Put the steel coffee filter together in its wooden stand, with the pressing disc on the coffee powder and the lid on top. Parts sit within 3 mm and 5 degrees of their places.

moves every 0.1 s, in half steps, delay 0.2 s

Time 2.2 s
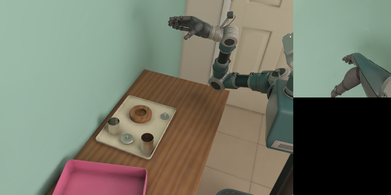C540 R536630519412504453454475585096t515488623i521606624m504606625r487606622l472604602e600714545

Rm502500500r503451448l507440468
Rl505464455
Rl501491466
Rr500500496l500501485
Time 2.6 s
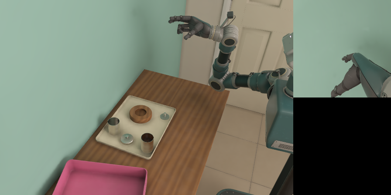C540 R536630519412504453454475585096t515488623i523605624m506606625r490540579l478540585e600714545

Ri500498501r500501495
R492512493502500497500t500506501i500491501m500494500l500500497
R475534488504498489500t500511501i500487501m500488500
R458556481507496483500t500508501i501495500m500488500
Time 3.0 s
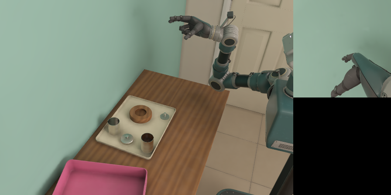C540 R536631519412504453454475585096t515488623i523604625m506606625r490540568l479539561e600715545

R447570477509494480500t500506500i501497500m500495500
R440578475509494475500t500502500i500499500
R440580475509494475500t500513501i499493500m500495500r500500499l501501499
R440580475509496475500t500502500i500499500m500498500r500501500l501500500
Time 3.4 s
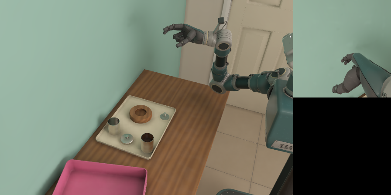C540 R526644515415518451448477582080t515499624i524594626m506594625r490540566l478539559e601719543

R440578475509496475500t500511500i500496500m500495500r500500499
R439580474510494474500t500496500i500502500m500501500r500500501l500500501e495504493
R439580474511494476500e492500493
R440578475511496476500
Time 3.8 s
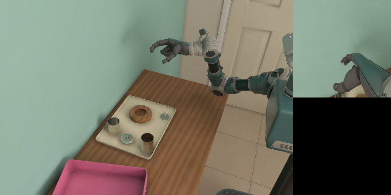C540 R512663510422537450441482578067t515508625i524590626m506590625r490540566l479539559e600721540

R440580475509496475500
R439580474509494475500
R439580474509494475500
R439580474509496475500
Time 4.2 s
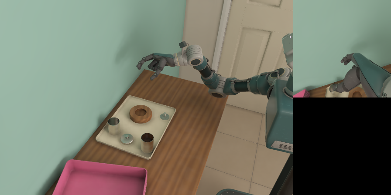C540 R501679506431553450435487575075t515502625i523592626m506592625r490540566l479539560e598721538

R439580474511496476500
R440578473511494476500
R440580473508494477500
R449570473507496483500e471488470
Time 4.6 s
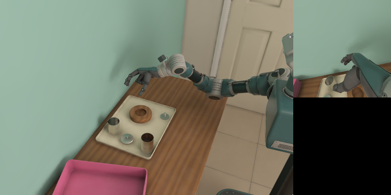C540 R485700500447570452430495571075t515502625i523592626m506592625r490540567l479539560e589720530

R462554474505500491500e482494476
R479532481502500497500
hold
hold
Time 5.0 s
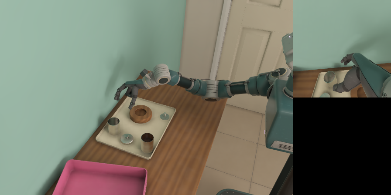C540 R475714495456577454428500569075t515502625i523592626m506592625r490540567l479539560e585718525

R501498498
R501500498
hold
hold
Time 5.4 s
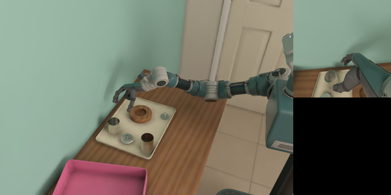C540 R475715495456577454427500569075t515502625i523592626m506592625r490540567l479539560e585718524

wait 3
R503498495
hold
hold
R500502496
R494516487
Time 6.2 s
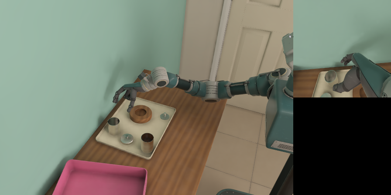C540 R475715494456577454428500569075t515502625i523592626m506592625r490540567l479539560e585718524

R487536479
R478552469
R474560465
R476554466
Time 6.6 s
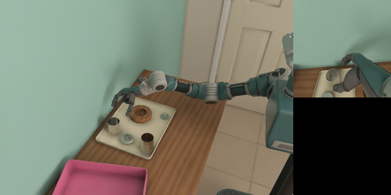C540 R472722491456577454427500569075t515502625i523592626m506592625r490540567l479539560e584720521

R479542472
R484530479
R490524485500502500500
R494512490
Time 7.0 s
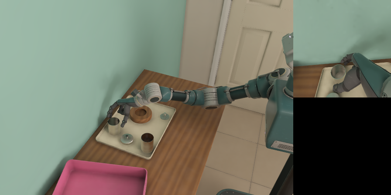C540 R467732485456577454427500569075t515502625i523592626m506592625r490540567l479539560e583722515

hold
hold
R501500498
hold
hold
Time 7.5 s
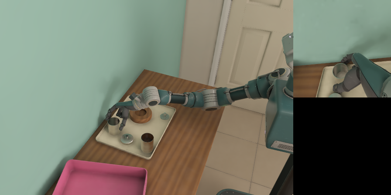C540 R466734484456577454428500569075t515502625i523592626m506592625r490540567l479539560e582723513

hold
Rt500503500i500496500m500494500
Rt500508500i500490500m500489500
Rt500509500i500489500m500488500
Rt500509500i500490500m500489500
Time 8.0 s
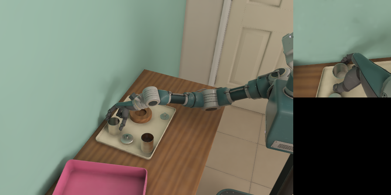C540 R466734484456577454428500569067t515505625i523587626m506586625r490540567l479539560e582723513

Rt500508500i500496500m500501500
Rt500497500i500495500
Rt500501499i500498499m500496499r500500499l500500499
Rt500507499i500495499m500492499r500500497l500500498
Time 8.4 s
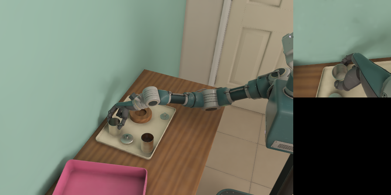C540 R466734484456577454428500569054t515511625i523579626m506582626r490540567l479539560e582723513

Rt501514498i500495499m500490498l501500497
Rt501513499m500494499r500500497
R506484501t501515498i499492499m500491498r500500497l501501497
R513458505r500500497
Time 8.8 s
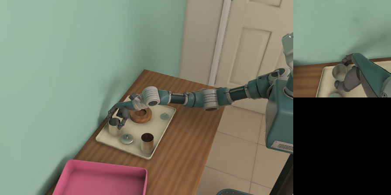C540 R466734484456577454428500569051t515512624i524577625m506578625r490540564l479539557e582723513

R531446522500504500500r500500497l500500498e506490531
R556454543503508499500r500500497l500500498
R575468559503512499500
R584478564501514498500r500501497l500501498
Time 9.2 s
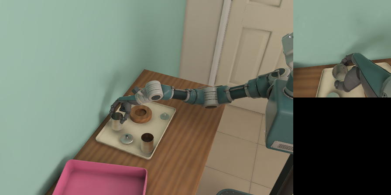C540 R473725489455578456430500572050t515512624i523577625m506577625r491540560l479540554e585722520

R584486564501512498500
R584488564501512498500e559516554
R572498555501510498500r499501499l500501499e554512547
R552514539501508498500e545514530
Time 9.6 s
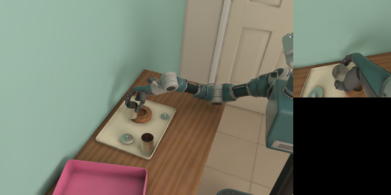C540 R490722504451578461438500578050t515512624i523577625m506577625r491541557l479541552e597727531

R530520520501506498500
R512510507r500502499
hold
R503498499
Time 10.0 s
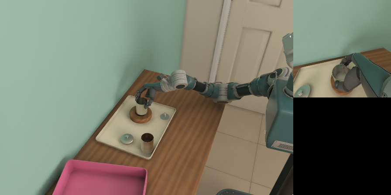C540 R498724510450578464441500581050t515512624i523577625m506577625r490542556l478542551e604730535

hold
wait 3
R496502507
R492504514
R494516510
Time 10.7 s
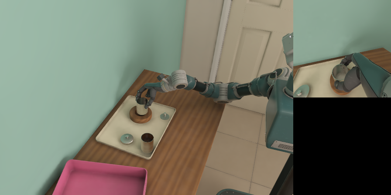C540 R498725510450579464441500581050t515512624i523577625m506577625r490543556l478542551e604729535

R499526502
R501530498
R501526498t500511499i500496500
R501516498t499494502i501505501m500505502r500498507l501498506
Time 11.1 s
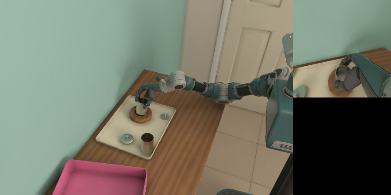C540 R497729512450579464441500581033t516522623i523571624m506571624r490543556l478542551e606731535

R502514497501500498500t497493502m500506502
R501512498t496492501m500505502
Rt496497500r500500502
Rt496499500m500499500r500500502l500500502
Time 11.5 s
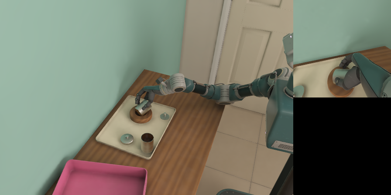C540 R497731512450579464441500581043t517517625i524574625m506576625r490541562l479540557e607732535

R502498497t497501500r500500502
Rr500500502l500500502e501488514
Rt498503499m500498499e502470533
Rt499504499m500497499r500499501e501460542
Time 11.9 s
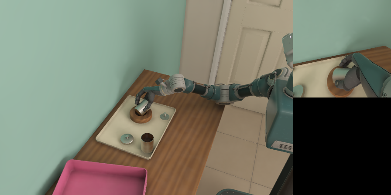C540 R497732512450579464441500581047t514514625i524575625m506577626r490541565l479539559e607731536

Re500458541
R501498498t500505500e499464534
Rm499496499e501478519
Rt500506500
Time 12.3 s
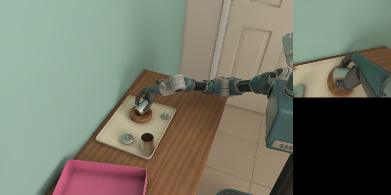C540 R497732512450579464441500581046t514515624i524575625m507577626r490540566l479539560e607723544

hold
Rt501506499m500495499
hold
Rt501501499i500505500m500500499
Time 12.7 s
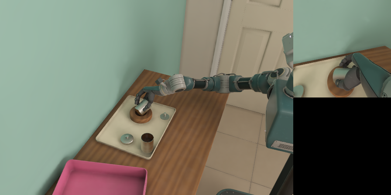C540 R497732512450579464441500581044t514516625i524575625m506577625r490540566l479539560e607722545

Rt500494500i500511500m500506499
Rt500486500i500515500m500514499r500500501
Rt500484500i500512500m500515500
Rt500490500m500509501
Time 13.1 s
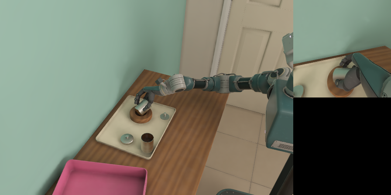C540 R497732512450579464441500581053t515513624i524583625m506581625r490540566l479539560e607722545

hold
Rr500500499
Rt500501500m500499500
R503498499499500502500
R510498503494498506500
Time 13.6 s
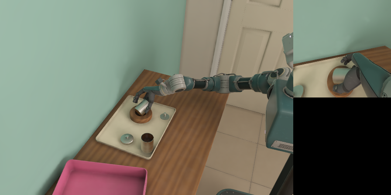C540 R497732512450579464441500581077t515501624i524592625m506593626r490540566l479539560e607722545

R516500509491496511500
R518498513490496513500
R519498511489494515500
R519498511489494515500
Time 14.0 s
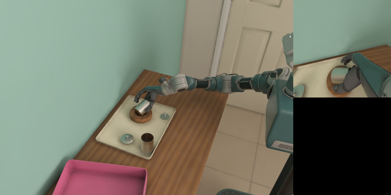C540 R499732514446573459439500580076t515501624i524592625m506592625r490540566l479539560e613723547

R519500511490496513500
R516500512490496513500
R516500509488494514500
R514500508488494514500
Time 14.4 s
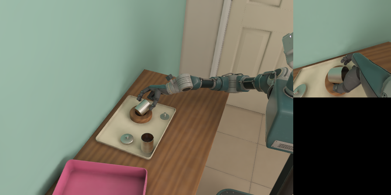C540 R503731517441564451436500577076t515501624i524592625m506592625r490540566l479539560e622725550

R511504504490496513500
R504508498
R498510492498500503500
R497508494
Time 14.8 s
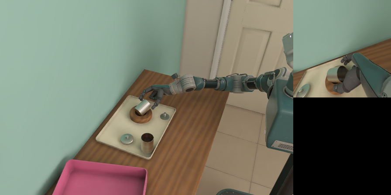C540 R505732518437555445434500575076t515501624i524592625m506592625r490540566l479539560e628727551

hold
hold
hold
hold
hold
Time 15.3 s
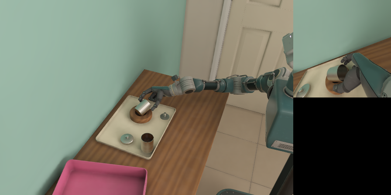C540 R504733517437554445434500575076t515501624i524592625m506592625r490540566l479539560e628728550

hold
Rt500504500i500496500m500496500
Rt500510500i500490500m500491500
Rt500512500i500488500m500488500
Rt500511500i500488500m500488500
Rt500509500i500495500m500495500
Rt500498500i500499500m500500499
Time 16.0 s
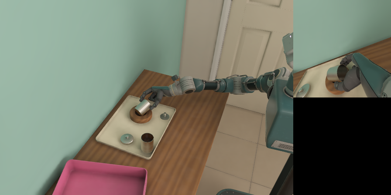C540 R504733517437554445434500575052t515512624i524579625m506581626r490540566l479539560e628728550

Rt500504500i500498500m500497499
Rt501511499i499495500m500493499r500500497l500500498
Rt501518497i499492499m500491498
Rr500500497l501500497
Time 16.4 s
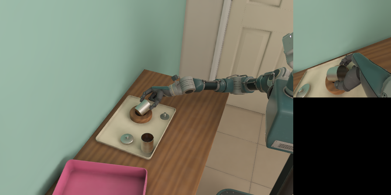C540 R504733517437554445434500575051t515513625i524578626m506580625r490540565l479540559e628728550

R500494496t501518497i499490498m500489498r500500497
R500476496500498500500i499490499r500500497l501501498
R498460495505496496500r500500497l500500498
R494464494515494490500m500490498r500500497l500500498
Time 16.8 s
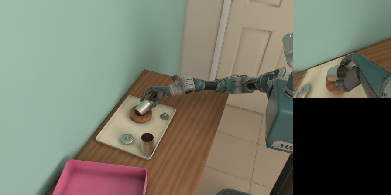C540 R504731517437555444434500575049t515514624i524577625m506579625r490540561l479540556e628727550

R492474491523492483500
R490478490525488480500r500501498l500501498
R488478489528488479500e450454511
R489482487529488477500
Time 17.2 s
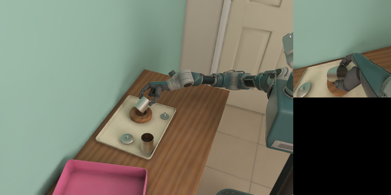C540 R502726516447569450429497570049t515513624i524577626m506579625r491540558l479540553e620720553

R489486487529488477500t500518498r499501499l500501498
R489488487529488477500
R488492489529488477500
R489494487529486477500t501519497i500492498r500501499
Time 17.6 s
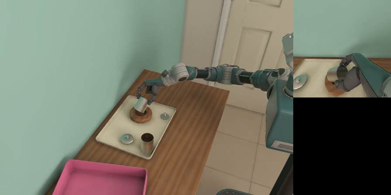C540 R500724514465586463422495563049t515513624i524577626m506579625r490541557l478542551e608711553

R489494487529486477500
R487494486530488480500
R488498484530488480500
R490500485529488477500
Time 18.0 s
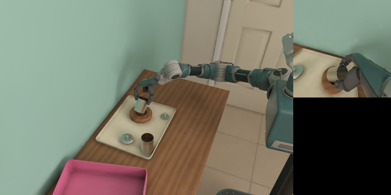C540 R498723513483597480416496554049t515513624i524577625m506579625r490542556l478542551e597704549

R489500487529488477500
R491500488528488479500
R494502490527488481500
R498504492523490483500
